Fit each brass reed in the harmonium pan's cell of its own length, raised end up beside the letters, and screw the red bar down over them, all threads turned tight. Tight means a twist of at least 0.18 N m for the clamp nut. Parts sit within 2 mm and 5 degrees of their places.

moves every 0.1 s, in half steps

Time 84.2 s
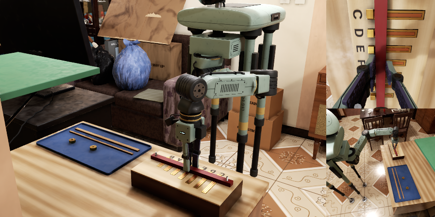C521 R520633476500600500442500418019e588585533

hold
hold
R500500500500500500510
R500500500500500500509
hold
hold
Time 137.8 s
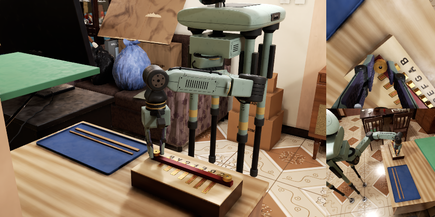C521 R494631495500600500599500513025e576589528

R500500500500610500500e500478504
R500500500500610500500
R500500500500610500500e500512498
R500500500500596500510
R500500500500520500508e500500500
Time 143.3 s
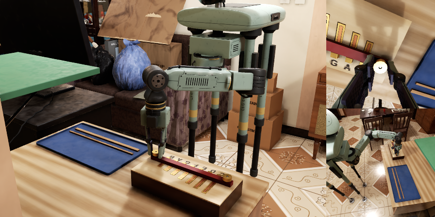C521 R494631495500600500406500535025e577584529

R502500500500606500500
R502500500500604500500e502514498
R502500498500604500500
R502500498500604500500e500514498
R502500498500604500500
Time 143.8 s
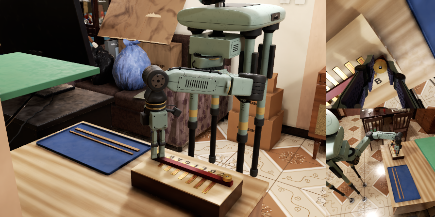C521 R494632495500600500476500597025e576588528

R500500498500606500500e500502500
R500500498500606500500e502480504
R500500498500606500500e502482504
R500500498500604500500
R500500498500606500500e500514498
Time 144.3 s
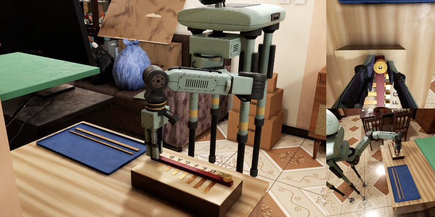C521 R494632495500600500567500574025e576587528

R500500498500606500500
R500500498500606500500e502494502
R500500498500606500500e502480504
R500500498500604500500e500488502
R500500500500604500500
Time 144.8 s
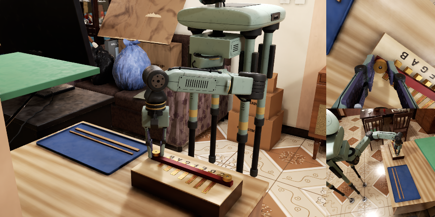C521 R494632495500600500599500487025e576587528

R500500500500606500500e500512498
R500500500500606500500
R500500500500592500510e498508498
R500500500500518500508
R500500500500436500500e500488502
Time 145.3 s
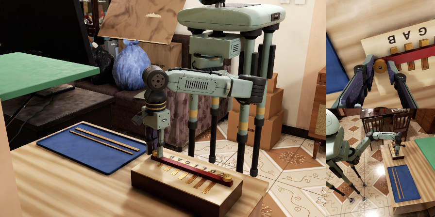C521 R494632495500600500567500425030e576589528

R500500500500396500500
R500500500500388500500e504488504
R500500500500390502500
R500498500500388500500e502482504
R500500500500388500500
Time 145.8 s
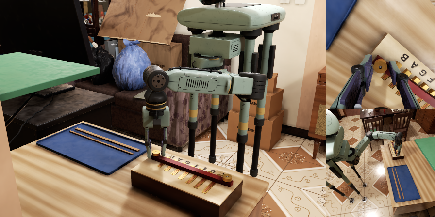C521 R494632495500600500599500516033e577586529

R500500500500390500500e504482506
R500500500500386500500
R500498500500388500500e500476506
R500500500500388500500
R500500500500390500500e500478506
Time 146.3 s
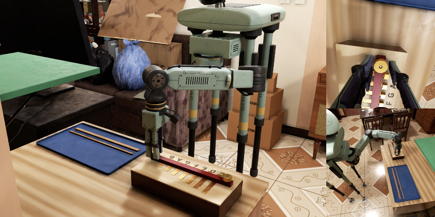C521 R494631495500600500538500592033e577581530

R500500500500386502500
R500500500500388500500e501474508
R500500500502390500500
R500500500500388500500e499474508
R500500500500388500500
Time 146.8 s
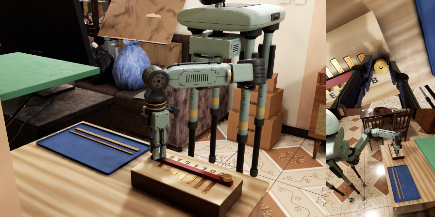C521 R494632495500600500441500581033e577575532

R500498500500386500500
R498498500500388502500e500500500
R500500500500398500500
R502502500500434500500
R500500500
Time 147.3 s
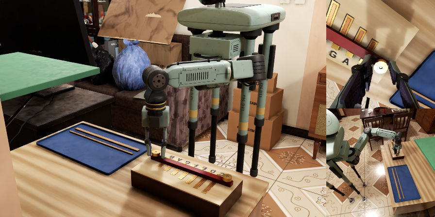C521 R494631495500600500400500503033e577573532

hold
R500500500500500500467
hold
hold
hold
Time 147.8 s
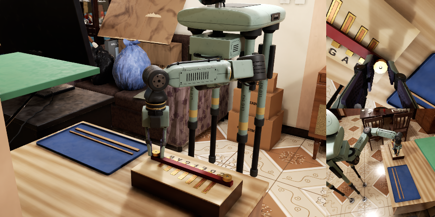C521 R494632495500600500400500501026e577573532

hold
hold
hold
hold
R500500500500546500500e500508496
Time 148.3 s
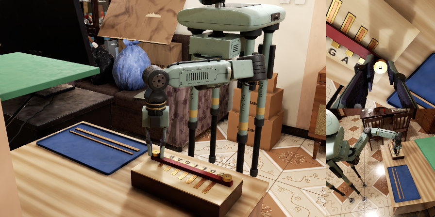C521 R494632495500600500400500501025e577573532

R500500500500592500500
R500500500500612500500e501524492
R502500500500612500500
R502500500500614500500e500522494
R502500500500612500500
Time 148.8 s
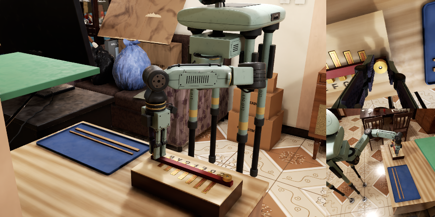C521 R494632495500600500443500582025e577579530

R502500500500612500500e500520494
R502500500500608500500
R502500500500598500500e500516496
R502500500500580500500
R502500498500556500500
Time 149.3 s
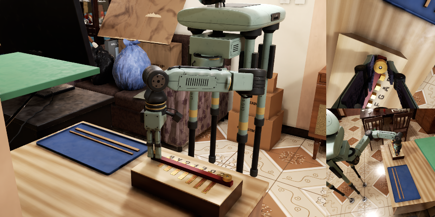C521 R494632495500600500531500595025e577584529

R502500498498536500500
R502500498498526500500
R500500498500524500500e500500500
R500500498500524500500
R502500498500526500500
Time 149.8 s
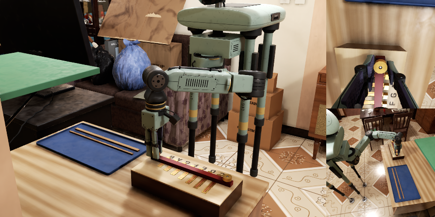C521 R494632495500600500556500583025e577585529

R502500498500542500500e500500500
R502500498500560500500
R500500498500552500500
R500500500500480500500e498494500
hold
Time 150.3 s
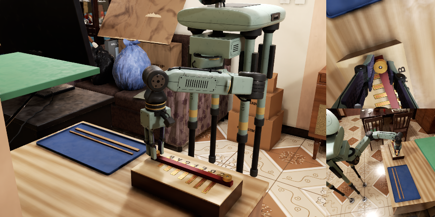C521 R494632495500600501575499566025e576586529

hold
hold
hold
R500500500500518500500
R500500500500536500500
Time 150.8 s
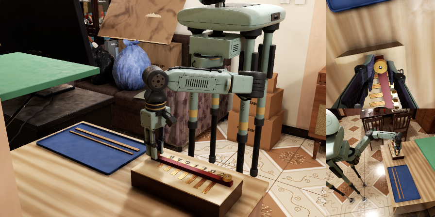C521 R494632495500600501576499565025e576586529

R500500500500546500500
R500500500500542500500
R500500500500528500500
hold
hold
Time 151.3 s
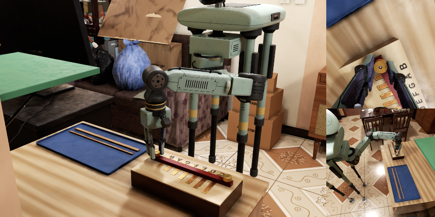C521 R494632495500600500589499545025e576588528

R500500500500522500500e502496502
R500500500500544500500
R500500500500554500500
R500500502500556500500
R500500502500556500500e502504500
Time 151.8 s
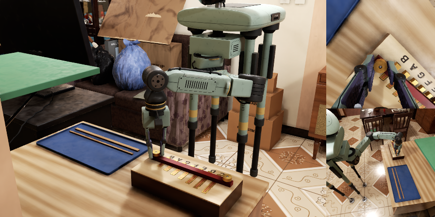C521 R494632495501600500600499508026e576589528

R500500502500552500500
R500500500500532500500
hold
hold
R500500502500502500510
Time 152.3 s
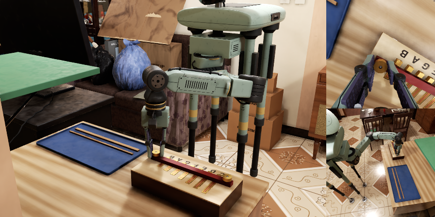C521 R494632495500600500599500489025e576589528

R500500502500502500509
hold
hold
R500498498
R500488500e498474504
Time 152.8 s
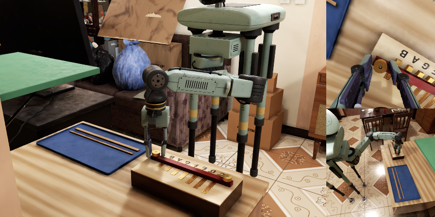C521 R494631495500600500599500488034e576589528

R500472500e503456510
R502450504496500502500e505452512
R505434512492500505540e513456515
R512428527485500507540
R521426540475500512540
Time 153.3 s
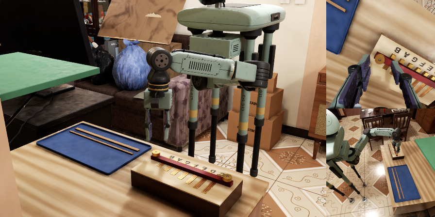C521 R496616499496600491599503488046e580578532

R524426550471500514540
R526432552473500514540e563470541
R522442546477500512540e553474538
R519454539483500509540e541482531
R512470525490500505540
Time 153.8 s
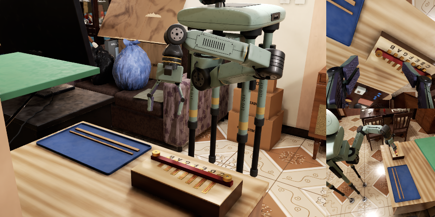C521 R502601511486594469598511487089e595571542

R507482515498500502535
hold
R500498502
hold
hold
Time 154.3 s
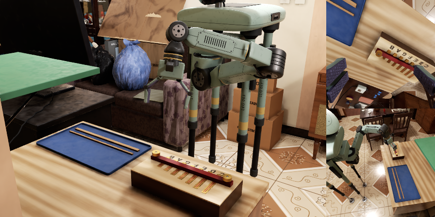C521 R502599512485594470598511487120e596570543

hold
hold
hold
hold
hold
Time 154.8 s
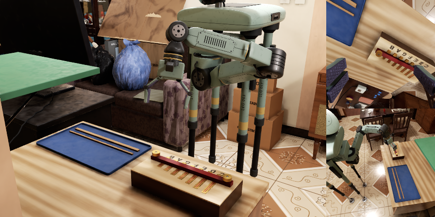C521 R502599512485594470598511487120e596570543

hold
hold
hold
hold
hold
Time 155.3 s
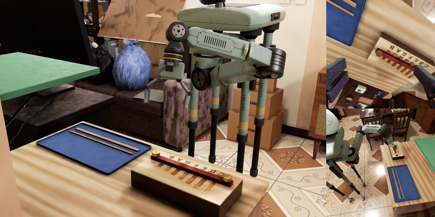C521 R502599512485594470598511487120e596570543

done
